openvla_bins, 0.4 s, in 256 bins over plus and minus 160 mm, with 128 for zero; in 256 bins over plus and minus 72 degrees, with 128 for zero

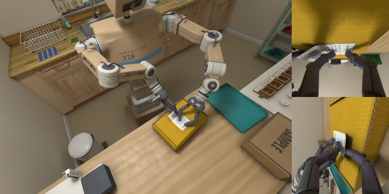R 159 84 730, 60 80 -2, -24 20 95, 17, tips 0 -16 146, 0 17 146. L 204 132 706, -47 82 33, 63 57 -52, 23, tips 0 20 146, 0 -20 146. Base. Camera 1609, -12 -59 -80

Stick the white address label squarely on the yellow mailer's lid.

125 125 131 128 128 128 37 128 128 128 128 127 128 128 128 128 128 128 128 51 128 128 129 128 128 128 128 128 128
